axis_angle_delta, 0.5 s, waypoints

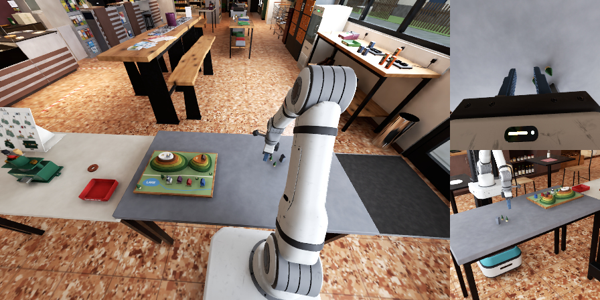R 564 -28 88, 0 0 -100, 96 -29 0, 32. Base. Camera 2 157 746, 67 6 -74, 9 -100 0

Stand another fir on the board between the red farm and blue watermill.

position: 0.6 -6.7 -2.3; rotation: -0.13 0.02 -0.99 3.2; gripper: 3.1
base: 0.1 0.0 0.0
